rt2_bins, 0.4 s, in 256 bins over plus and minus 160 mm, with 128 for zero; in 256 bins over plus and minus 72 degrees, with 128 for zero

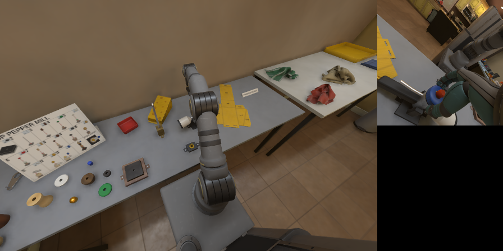R 451 -141 123, 0 0 -100, -98 19 0, 48, tips 13 9 105, 20 70 105, 6 69 105. Base. Head -26 52. Camera 8 125 639, 56 -27 -79, -44 -90 0

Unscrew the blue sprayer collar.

0 128 128 128 128 128 130 149 128 133 128 128 121 128 128 120 128 128 128 128 128 128
